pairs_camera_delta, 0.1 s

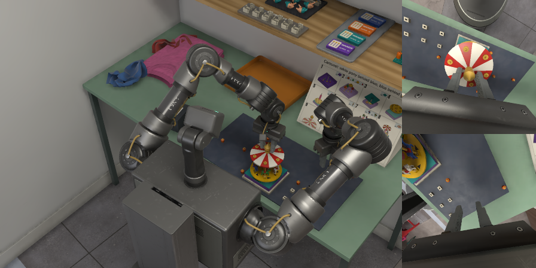R 460 101 1847, 4 70 71, 89 -35 29, 31. L 249 48 1888, 4 70 71, -82 -38 42, 33. Base. Camera 1566, -5 -70 -71

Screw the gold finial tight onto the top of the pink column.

R: position x=+0 y=+0 z=+0 rotation rx=+0.0 ry=+0.0 rz=+0.1 | L: position x=+0 y=+0 z=+0 rotation rx=-0.3 ry=-1.9 rz=-2.3 grip=+6 | base forward=+0 left=+0 turn_left=+0.0
